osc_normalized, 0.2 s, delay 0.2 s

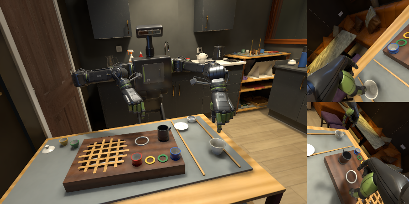R 509 -169 189, 0 0 -100, 89 45 0, 42, tips 15 8 124, 16 86 126, 7 43 74, -10 41 66, -22 39 59. L 696 144 180, -1 0 -100, -96 26 1, 38, tips 15 -10 124, 15 -83 126, 6 -43 74, -10 -40 66, -21 -39 60. Base. Camera 1191 -202 536, -91 15 -39, 20 98 -7

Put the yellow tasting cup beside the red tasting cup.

[-0.072, -0.284, -0.041, -0.008, 0.005, -0.040, 0.13, 0.000, 0.000, 0.000, 0.000, 0.000, 0.000, 0.000, 0.000, 0.000, 0.000, 0.000, 0.000, 0.000, 0.000, 0.000, -0.001, -0.002, 0.000, 0.000, 0.000, 0.000, 0.19, 0.000, 0.000, 0.000, 0.000, 0.000, 0.000, 0.000, 0.000, 0.000, 0.000, 0.000, 0.000, 0.000, 0.000, 0.000, 0.000, 0.000, 0.000]
